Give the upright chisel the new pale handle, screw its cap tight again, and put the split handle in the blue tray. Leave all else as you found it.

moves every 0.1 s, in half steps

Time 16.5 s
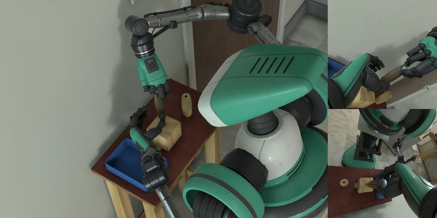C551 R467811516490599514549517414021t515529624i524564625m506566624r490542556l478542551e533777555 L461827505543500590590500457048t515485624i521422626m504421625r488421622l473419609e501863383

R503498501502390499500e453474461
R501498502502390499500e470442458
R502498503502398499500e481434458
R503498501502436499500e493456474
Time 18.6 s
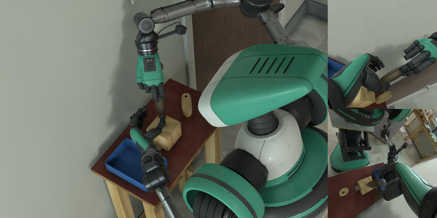C551 R467811516501598518496518402032t515524624i524570625m506571625r490541559l478540553e543760553 L461828504543500590590500457048t515485624i521422626m504421625r488421622l473419609e501863383

R498498501501612502500t500499501l500500503e567466506
R498498501501612502500r500500504l500500503
R498498501501610502500r500500502e553474498
R498500504499610503500r500500502l501499503
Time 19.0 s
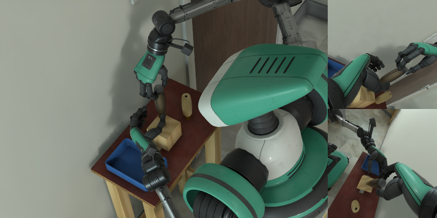C551 R467811516514598512425518437033t515523625i524571625m506571625r490540564l478539558e555753553 L461827504543500590590500457048t515485624i521422626m504421625r488421622l473419609e501863383

R498500504501608502500
R499498503501606502500e518452468
R501498502503606501500e500476481
R502498503503606501500e481496493
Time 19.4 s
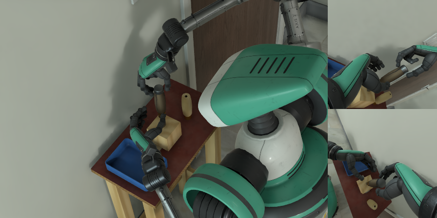C551 R467811516518598497402518510033t515523625i524571625m506571625r490540566l479539560e559746548 L461827504543500590590500457048t515485624i521422626m504421625r488421622l473419609e501863383

R500500504503606501500e464510498
R499500503503608501500e450510495
R501500502503610501500e440506485
R503498501503610501500
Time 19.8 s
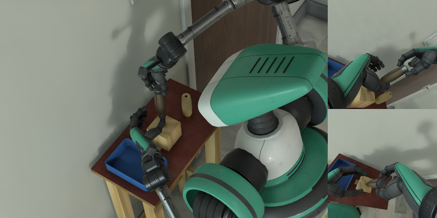C551 R467811516510598485440518578033t515523625i524571625m506571625r490540566l479539560e550747547 L461827505543500590590500457048t515485624i521422626m504421625r488421622l473419609e501863383

R503498501503610498500
R504498500502610496500
R504500500502610499500
R504500500502610499500e452494459
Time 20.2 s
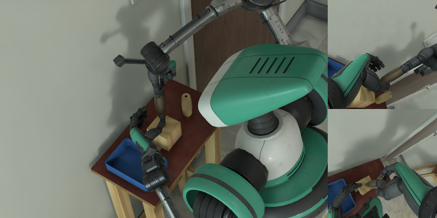C551 R467811516496598483516518597033t515523625i524571625m506571625r490540566l479539560e539744539 L461827504543500590590500457048t515485624i521422626m504421625r488421622l473419609e501863383

R503500498501610497500
R502498496502608499500
R502500496502572499500
R502500499500528500500
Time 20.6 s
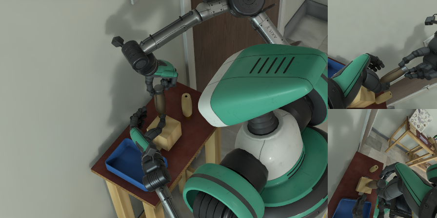C551 R467811516487599490576517563033t515523625i524571625m506571625r490540566l479539560e531745533 L461827504543500590590500457048t515485624i521422626m504421625r488421622l473419609e501863383

hold
hold
Rt500503500m500499501
Rt500506500i500496501m500496501
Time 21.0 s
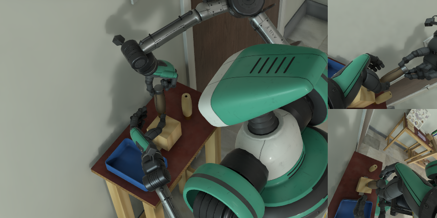C551 R467811516486598490578517561033t515523625i524571625m506571625r490540566l479539560e531745533 L461827504543500590590500457048t515485624i521422626m504421625r488421622l473419609e501863383

hold
R500498500499492498500t500506500m500494500e504494495
R501500502499452498500t500502499i499496499m500497499e514492503
R499500503500412500500t501510497i499495499m500495498r500500499l500501499
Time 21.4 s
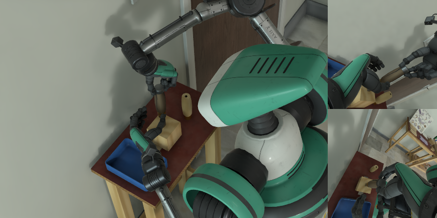C551 R467811516489599487568517572025t515527625i524567626m506566626r490540566l479539560e532744533 L461828504543500590590500457048t515485624i521422626m504421625r488421622l473419609e501863383

R498498501498394501500t501520493i498491497m500492496r500500497l500500498
R497498502498392501500t502527490i498488496m500490495l501500497e543502537
R497498502500390500500t502525491i498487496m500490496r500500497l501500497
R497498499500390500500i499486496r500500497e550514544
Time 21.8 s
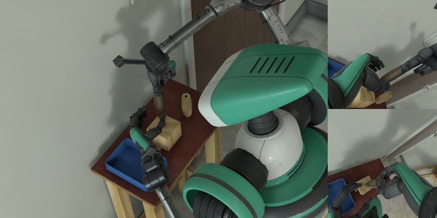C551 R467811516501598482495518598021t516530624i523567625m506564624r490540563l479539557e541745541 L461827505543500590590500457048t515485624i521422626m504421625r488421622l473419609e501863383

R498498497500390500500t501524492r500500497l501500498
R498498497498390501500r500500497l500500498e553532549
R498498497497390499500
R499498498497390499500i498487496r500501497l500500498
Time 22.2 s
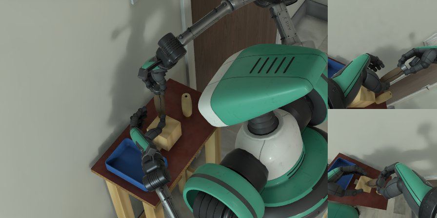C551 R467811516514598489424518563021t515530624i524566625m506564624r490540560l479539554e551752551 L461828505543500590590500457048t515485624i521422626m504421625r488421622l473419609e501863383

R498498497498390501500e534550540
R500498496498390501500l500501498
R501498495497390499500
R502498496497390499500r499501498e494548520
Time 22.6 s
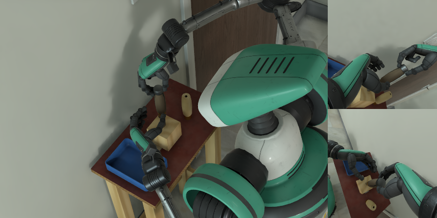C551 R466811516517598503402517487021t515530624i524566625m506564625r490541558l479540552e556763559 L461827505543500590590500457048t515485624i521422626m504421625r488421622l473419609e501863383

R502498496497390499500
R502498496499390498500l500501499e465536505
R505498497499388498500
R505498497499388498500t502524491r500502499l500501499e445528491
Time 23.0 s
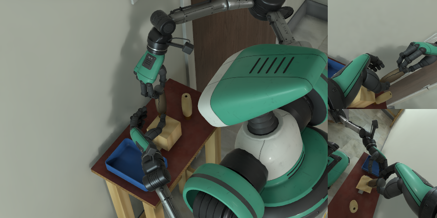C551 R467811516510598515443518420021t515530624i524566625m506564625r490542556l478541551e549772560 L461828505543500590590500457048t515485624i521422626m504421625r488421622l473419609e501863383

R503498498499388498500
R503498498500390500500e437516477
R504498500500390500500
R504498500499390498500e437500466
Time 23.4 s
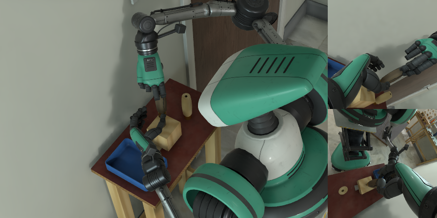C551 R467811516497598517510517402021t515530624i524566625m506564625r490543555l478541551e536776556 L461827505543500590590500457048t515485624i521422626m504421625r488421622l473419609e501863383

R504496500499390498500
R503496501502390499500e456476461
R504498502503390501500e471444459
R504496502502398499500e484432458
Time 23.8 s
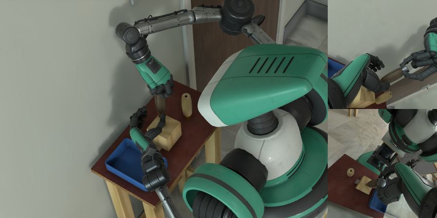C551 R467811516485598508585517450021t515530624i524566625m506564625r490543555l478541551e527771548 L461827505543500590590500457048t515485624i521422626m504421625r488421622l473419609e501863383

R504496502500436500500e493456474 Le505502504
R501498502500476500500
hold
hold
